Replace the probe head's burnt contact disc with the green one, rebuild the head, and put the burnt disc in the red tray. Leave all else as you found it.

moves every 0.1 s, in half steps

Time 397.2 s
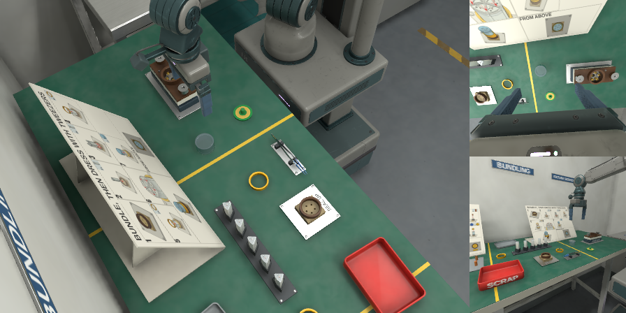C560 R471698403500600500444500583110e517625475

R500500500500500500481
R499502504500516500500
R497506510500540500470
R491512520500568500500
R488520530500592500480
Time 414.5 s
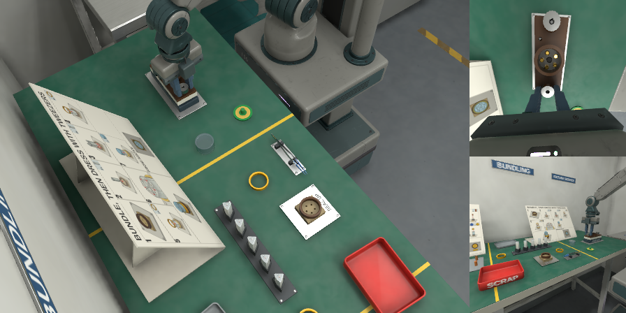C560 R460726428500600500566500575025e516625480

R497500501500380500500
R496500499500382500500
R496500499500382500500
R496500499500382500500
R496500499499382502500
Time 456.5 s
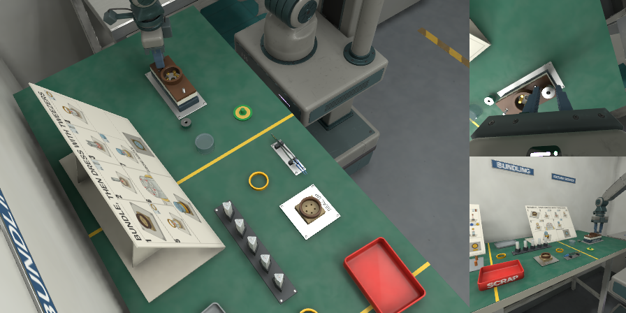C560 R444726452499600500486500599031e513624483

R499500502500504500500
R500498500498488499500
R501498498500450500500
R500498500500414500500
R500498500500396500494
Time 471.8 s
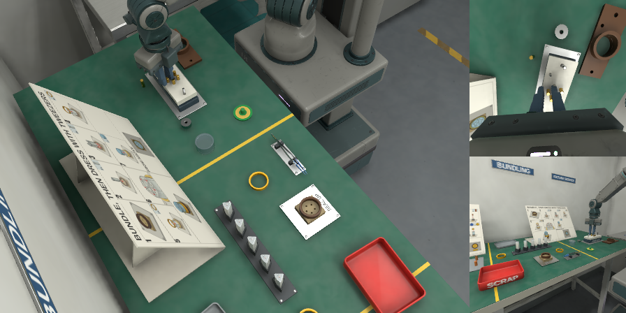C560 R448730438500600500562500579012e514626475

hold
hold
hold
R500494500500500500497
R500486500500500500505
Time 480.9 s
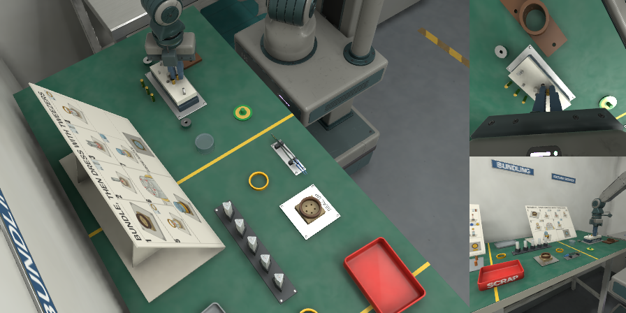C560 R455729441500600500600500497007e518624481

R500480500
R500474500
R494460492
R485448482
R465460459
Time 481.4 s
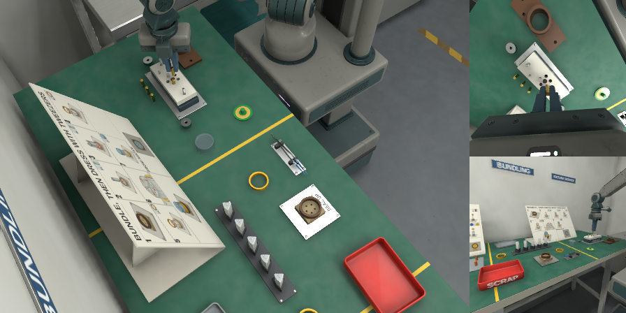C560 R453719438499600500600501497006e520624484

R446486438
R448530441e466522405
R461566458e467526414
R480574477500500500500
R492564491
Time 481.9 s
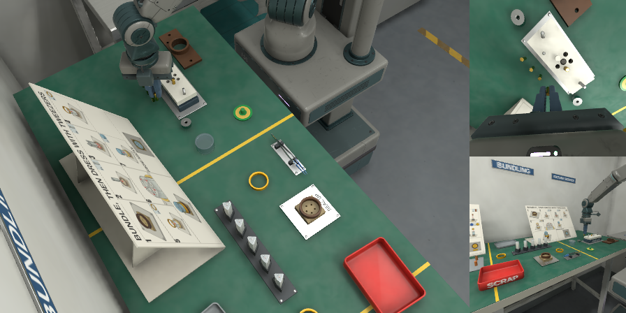C560 R443730427500600501600500497006e511629463

R498546499
R499534502
R500520500
R502510501
R502504501
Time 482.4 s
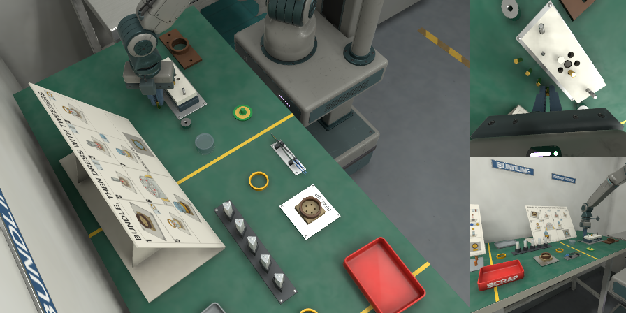C560 R443737427500600500600500497006e509631460

R499502502
hold
hold
R500502500500502500508
hold
hold
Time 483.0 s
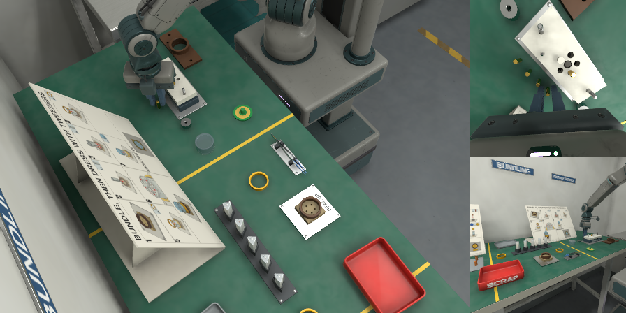C560 R443737427500600500600500496014e509631460

hold
R500492500
R500478500
R501464503500494500500
R504454506500486500500
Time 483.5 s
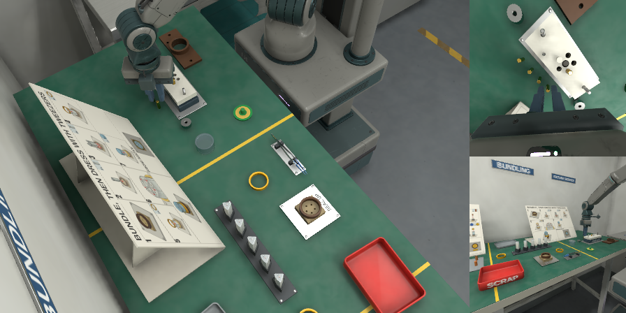C560 R443732427500600500600500499014e510630462

R516452516500478500500
R533460534500468500500
R544478546500466500500
R541500543500470500500
R528516530503480499500
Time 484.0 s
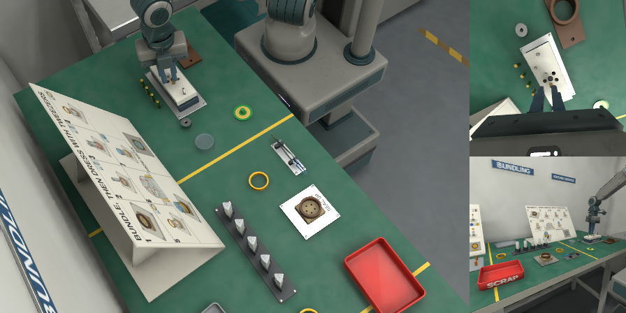C560 R452726436500600500597501526014e517625477

R512522514
R503520505500498500500
R500514500
R498506499
hold
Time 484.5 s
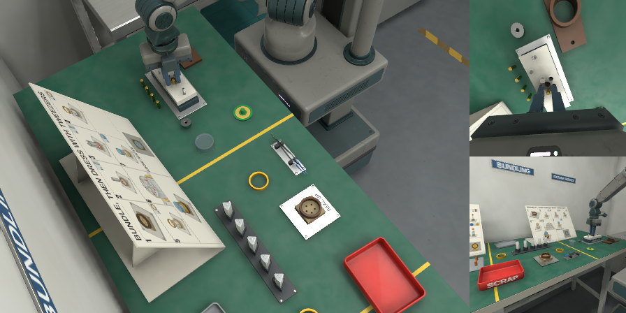C560 R453730437500600500596500528014e516625476

R500502500
hold
hold
R500498500500500500492
hold
R500500500
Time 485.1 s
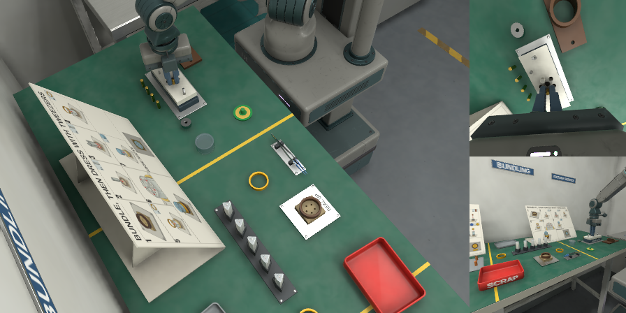C560 R453730437500600500596500528007e516625476

hold
R500498500
R500492500500500500497
R500484500
R500478500
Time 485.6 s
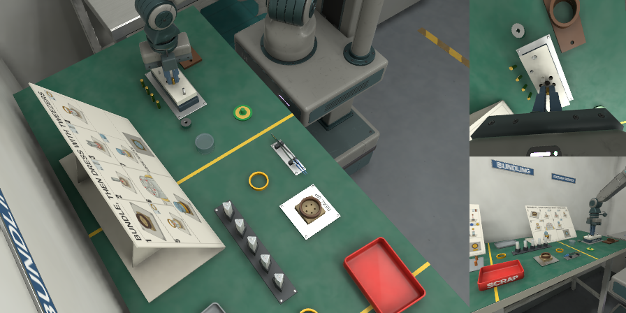C560 R453728437500600500596500528006e517625477

R495478488
R486480464
R479494441
R473516426
R475536433
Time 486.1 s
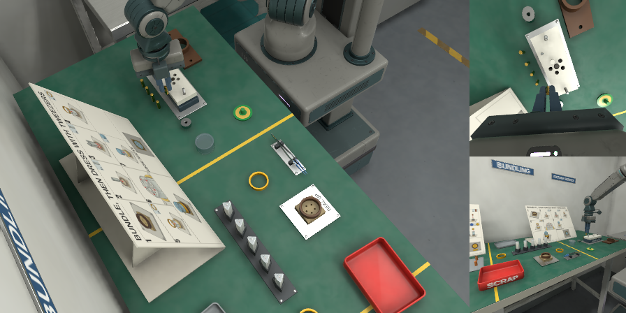C560 R449725426500600500596500528006e514627469

R484552459
R493550483
R499536496
R500522500
R499512502
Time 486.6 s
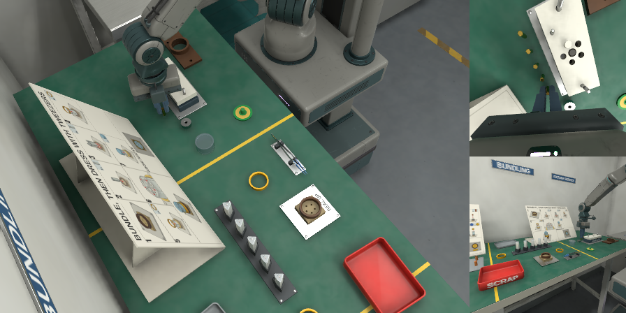C560 R447736420500600500596500528006e510631459

R499506502
hold
hold
R500502500501500498508
hold
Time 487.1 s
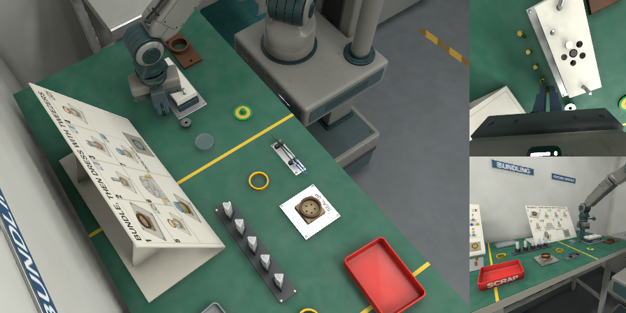C560 R447737420500600500596500528012e509631459

hold
hold
R500492500
R500478500
R501466509499496502500
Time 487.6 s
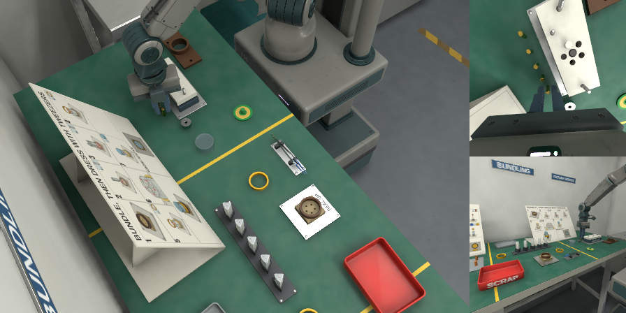C560 R447735420500600500596500528014e510631460

R505460523500488500500
R513464544500478500540
R519478571500468500540
R522494581500466500535
R518508569501470498500
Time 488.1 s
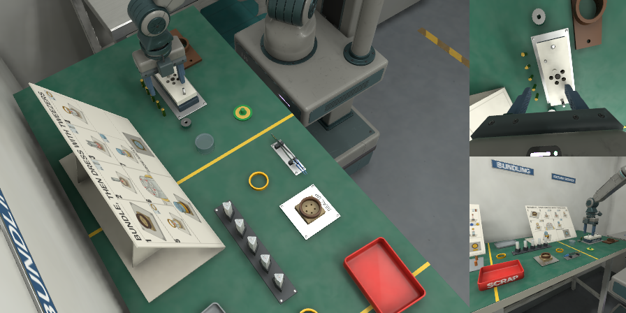C560 R450728434500600499588501548070e515626474

R513516544503480499500
R506522521502492501500
R502520507
R500514500
R498508499
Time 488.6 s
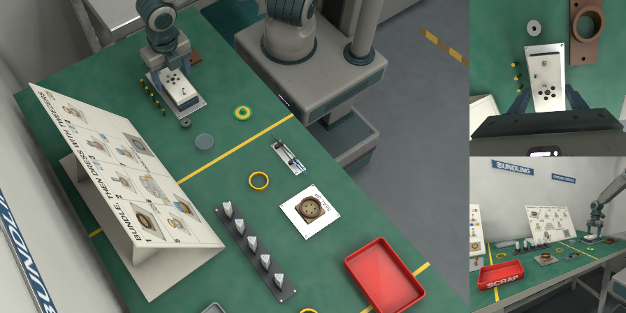C560 R452733440500600500583500556070e515625476

hold
hold
hold
R500500500500500500476
hold
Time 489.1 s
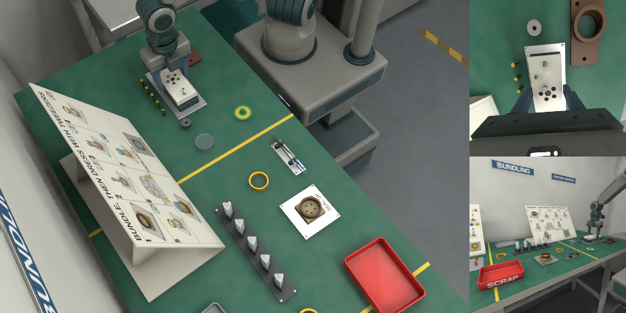C560 R452733440500600500583500556056e515625476

hold
hold
R500496500
R500488500
R500478500
R500470500
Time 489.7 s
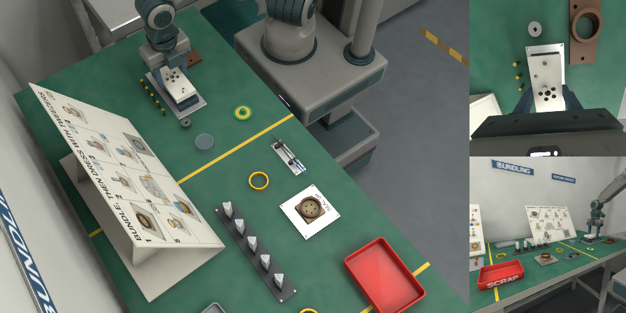C560 R452730440500600500583500556056e516625477

R501466498
R501464498
R512466502
R538472506
R570484510
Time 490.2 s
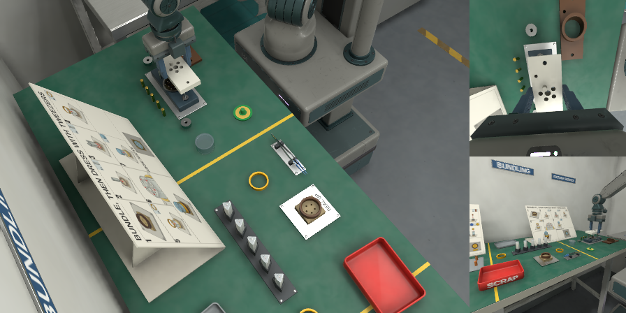C560 R457722441499600500583500556056e520624485

R594496516500498500500
R598516517
R586546515
R562566510
R534568505
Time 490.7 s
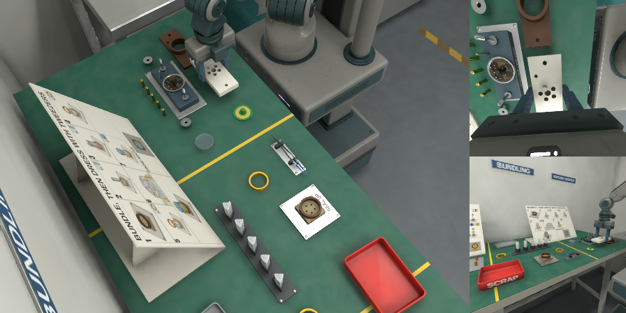C560 R479733444499600500583500556056e527623498

R514556502
R504538501
R499520502
R499510502
R500506500
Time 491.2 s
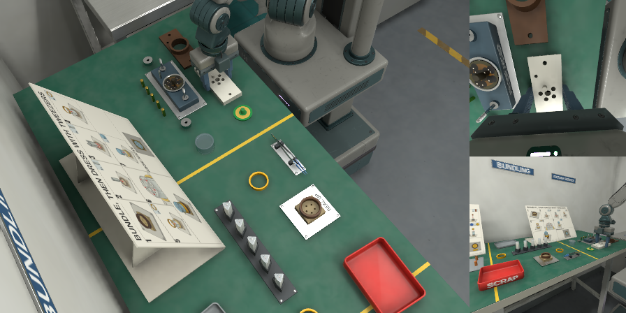C560 R480741445500600500583500556056e524623492

R500502500
hold
hold
R500500500500500500514
hold
R500498500
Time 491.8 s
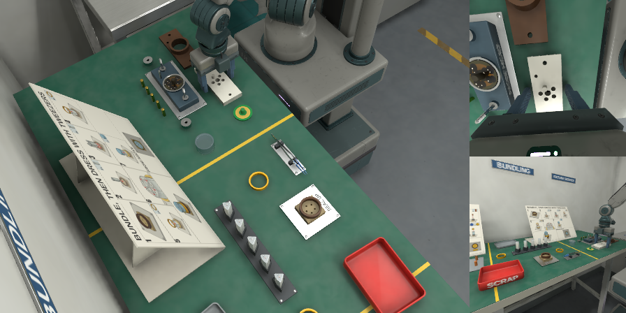C560 R479741444500600500583500556070e524623491

R500486500
R498472499
R480452496
R458440493500500500460
R422452487500500500460
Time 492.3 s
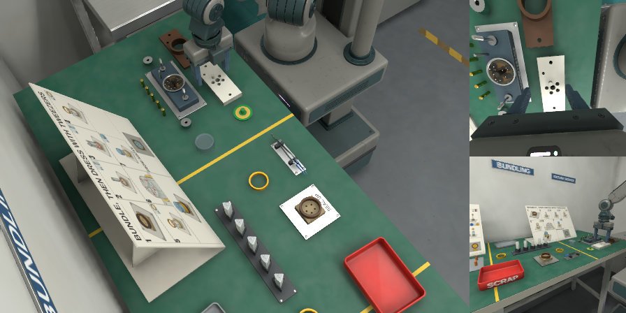C560 R475731444499600500583500556058e526623496

R394476483501500498463
R392500482
R412514486
R449522494
R482526498e489506469
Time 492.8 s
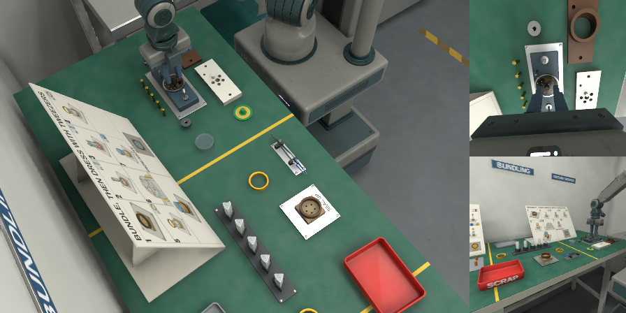C560 R452731440501600500583499556021e515625478

R499520502
R503510499
R500504500
R500502500
hold
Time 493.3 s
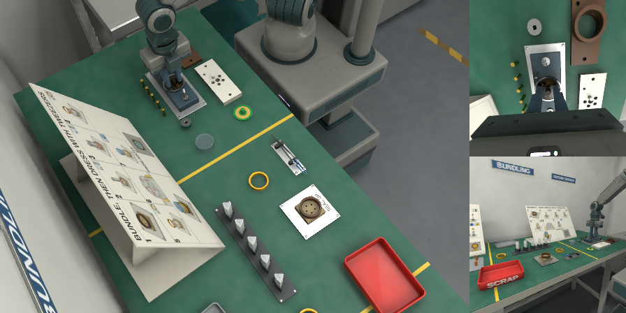C560 R452733440500600500583500556021e515626475

hold
hold
R500500500500500500486
hold
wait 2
R500496500
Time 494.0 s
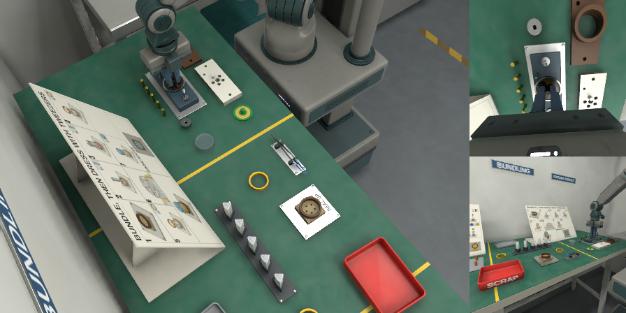C560 R452733440500600500583500556010e515626475

R500490500
R503474497
R512450489
R528440473
R552450450
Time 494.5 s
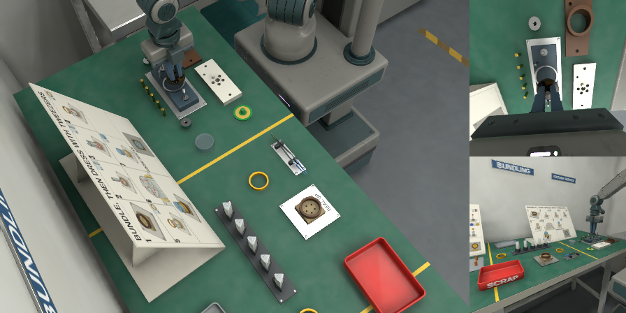C560 R456723436500600500583500556010e518624481

R570470432
R579492425
R573520431
R563552441
R545570458
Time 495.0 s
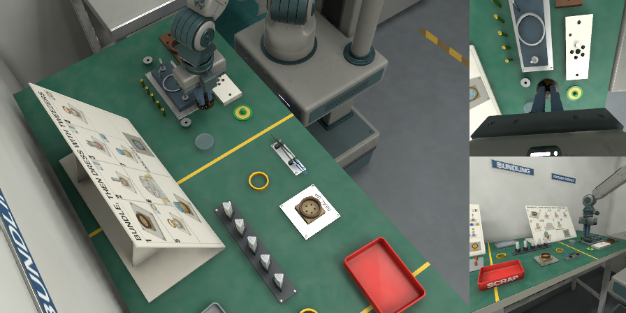C560 R475728418500600501582500557010e521624479

R524570478
R509556492
R503536499
R502522501
R499512502
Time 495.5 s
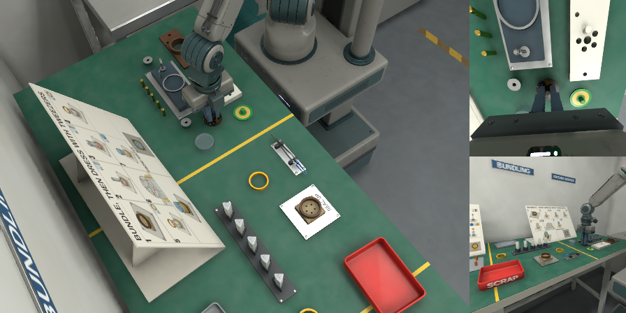C560 R477739416500600501583500556010e520626470

hold
R500502500
hold
hold
R500500500500500500511
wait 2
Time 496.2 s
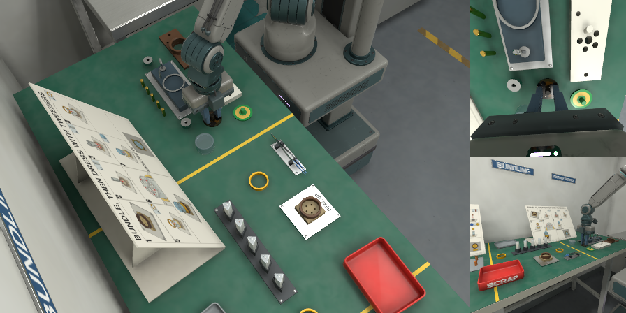C560 R477740416500600500583500556021e519626469

hold
R499494502
R500480500
R508468502
R523466505
R546472508500500500503
